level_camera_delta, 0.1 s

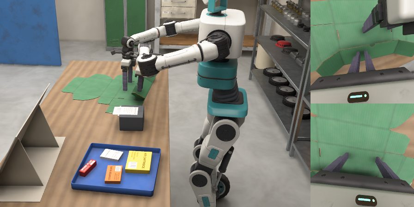R -149 853 1937, -2 100 0, 17 0 98, 110. L -71 825 1829, -10 96 26, 20 -24 95, 18. Base. Camera 868, 1 45 89, 100 -2 0

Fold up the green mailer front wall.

R505514501500500497501 L493518501500500500501 B500500500
